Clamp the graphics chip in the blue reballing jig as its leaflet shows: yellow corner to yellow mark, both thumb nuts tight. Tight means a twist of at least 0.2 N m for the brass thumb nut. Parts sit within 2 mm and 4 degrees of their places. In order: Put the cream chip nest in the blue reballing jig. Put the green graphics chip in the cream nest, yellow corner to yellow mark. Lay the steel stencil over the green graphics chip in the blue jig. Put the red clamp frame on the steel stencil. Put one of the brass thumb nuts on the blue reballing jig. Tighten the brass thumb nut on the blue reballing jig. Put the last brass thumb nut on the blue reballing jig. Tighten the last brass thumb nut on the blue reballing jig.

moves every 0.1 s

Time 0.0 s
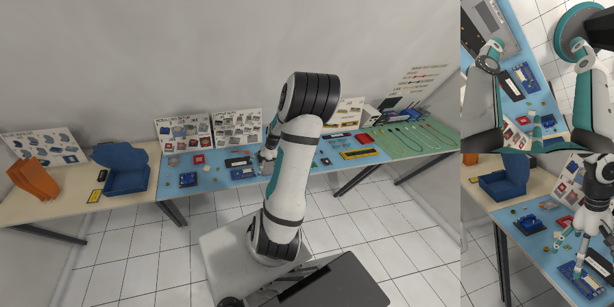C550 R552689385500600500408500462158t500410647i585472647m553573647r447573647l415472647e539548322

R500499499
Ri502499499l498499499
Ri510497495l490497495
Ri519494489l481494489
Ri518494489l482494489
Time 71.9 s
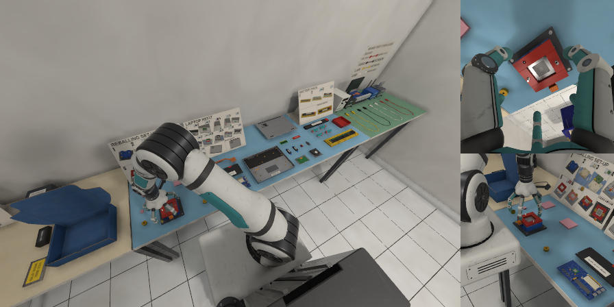C550 R407708326499600500549501413132t500426647i571477647m543560647r457559647l429477647e467566302

R459493478500486499500t500504500i490503500m494491500r506491500l511504500
R454498476500484499500t500505500i489503500m494491500r507491500l511503500
R457503478499485500500t500506500i489503500m494491500r507491500l511503500
R464508481499487501500t500507500i489504500m493491500r507491500l511503500
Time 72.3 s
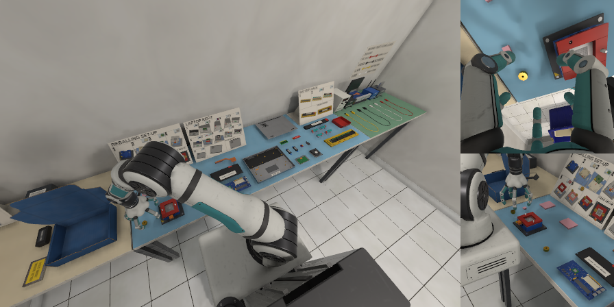C550 R388709316501600500567499426110t500433647i558481647m536549647r464549647l442481647e460574297

R473514485500490501500t500508500i489504500m493491500r507491500l511504500
R483518490500493500500t500508500i489504500m493491500r507491500l511504500
R491517495500496501500t500509500i489504500m493491500r507491500l511504500
R497514498t500509500i489504500m493491500r507490500l511504500
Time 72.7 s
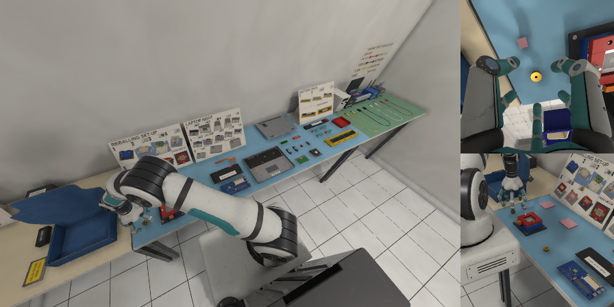C550 R381717313501600500574499433086t500443647i546485647m528539647r472538647l455485647e454584295

R500508499t500509500i489504500m493490500r507490500l512504500
R502504499t500510500i488503500m493490500r507490500l512504500
Rt500510500i488503500m493490500r507490500l512503500
Rt500511499i489503499m493491499r504495499l507502499
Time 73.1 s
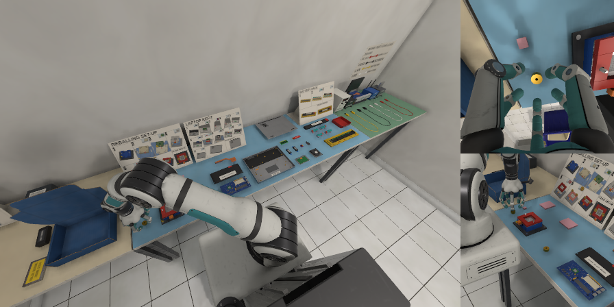C550 R381719313500600500574500433059t500455647i532489647m520528647r481527647l468490647e453586295

Rt500511499i494502499m496495499r504495499l506502499
R501499500t500511500i496502500m497496500r503496500l504502500
Rt500511500i498501500m499498500r502497500l503501500
Rt500502499i496502499m497496499r502497499l504501499
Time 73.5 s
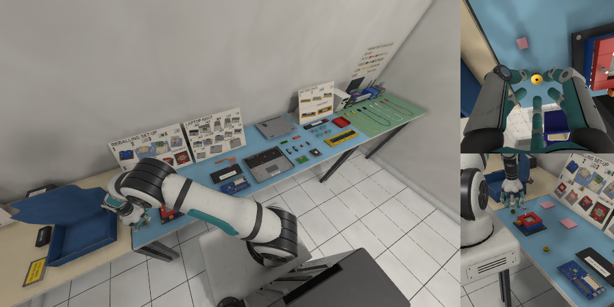C550 R380719313500600500574500433043t500469647i527491647m516523647r484523647l473491647e453586295

Rt500506497i489503496m493491496r507491496l511503496
R501502499t500503500i500500501m501500500r500499500l501500500
R500506498t500504500i497501499m498498499r502497499l502501499
R500511498t500508498i492503496m495493496r505493496l508503496
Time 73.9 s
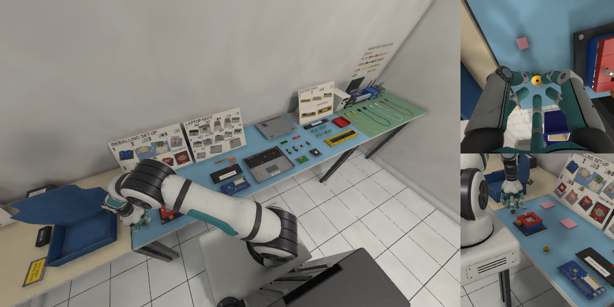C550 R380721312500600500574500433034t500472646i522493645m514519645r486519645l478493645e452587295

R501516499t500501500i504499500m502503501r498503501l496499501
R501515499t500499501i506498502
R501511499
R502507499
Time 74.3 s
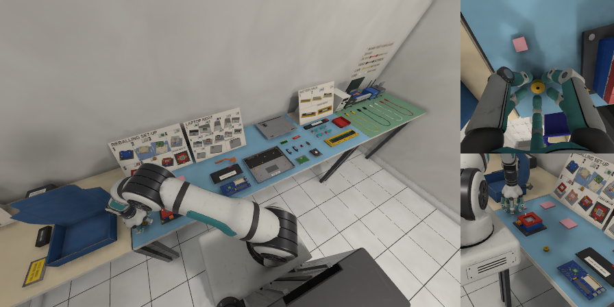C550 R380728312500600500574500433038t500473646i526492646m515522646r485521646l474492646e450592295

R502504500
R501501500
hold
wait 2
Rt500504500i496501500m498497500r502497500l503501500
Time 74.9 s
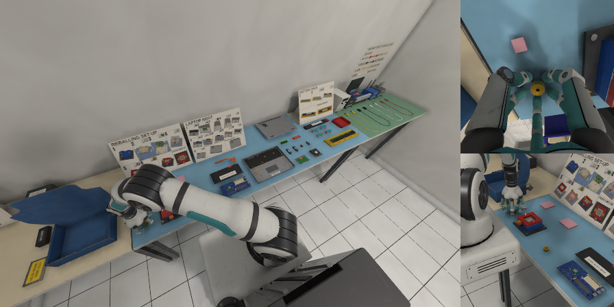C550 R380728312500600500574500433039t500473646i526492646m516522646r484522646l474492646e450593295

Rt500507500i493502500m496494500r504495500l506502500
Rt500510500i490503500m494492500r506492500l509503500
Rt500505500i495502500m497496500r503496500l509503500
Rt500505500i495502500m497496500r503496500l504501500
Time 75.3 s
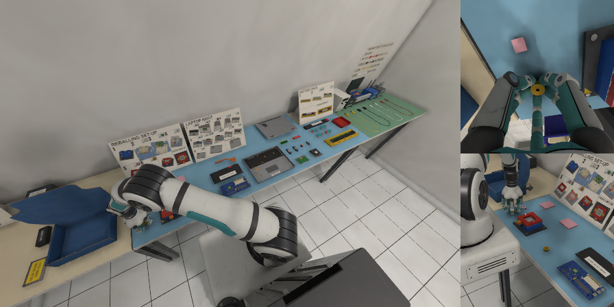C550 R380728312500600500574500433024t500481647i519494647m512516647r488516647l482494647e450592295

Rt500501499i498501499m499498499r501498499l500500499
Rt500504498i494502497m496495497r504494497l504501497
Rt500507496i490503494m494491494r507491494l509503495
Rt500509496i488504494m493490494r508490493l510503495
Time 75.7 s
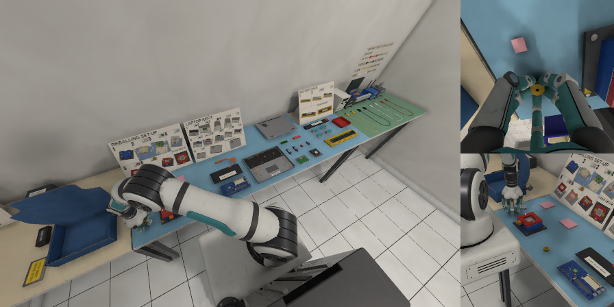C550 R380728312500600500574500433021t500482646i517494646m511515646r489515646l483494645e450593295

Ri489504494
Rt500508496
hold
hold
R501495499
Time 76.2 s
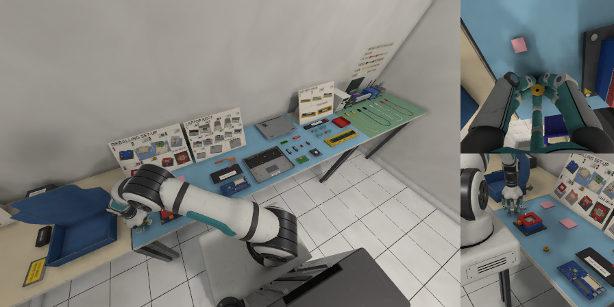C550 R380728312500600500574500433021t500482646i517494646m511515646r489515646l483495645e450592295

R501491499
R502484500
R503478501
R507470503500499500500
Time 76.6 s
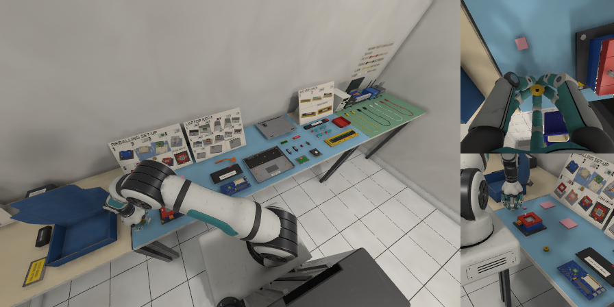C550 R381721312500600500574500433021t500482646i517494646m511515646r489515646l483495645e452588295

R513466507500498499500
R524470514500496500500
R534478520500494500500
R536488521500493500500
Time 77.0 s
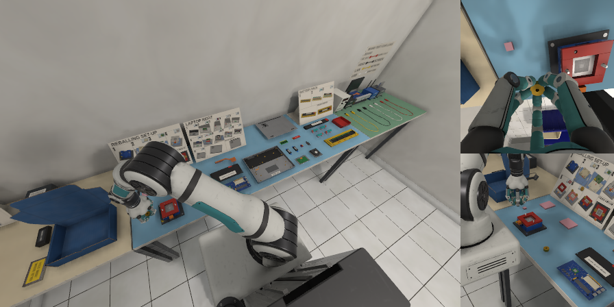C550 R392709320500600500579500438021t500482646i517494646m511515646r489515646l483495645e459575298

R534496520501494499500
R529500516501495499500
R522502512500496500500i490505495r507490494
R514505507
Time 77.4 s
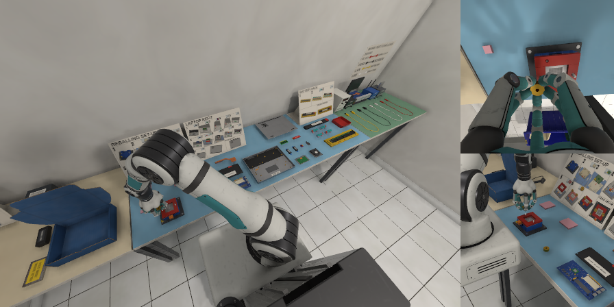C550 R403710326500600500583500444021t500482646i517494646m511515646r489515646l483495645e464570301

R507506503500499500500
R503505501
hold
R501500500
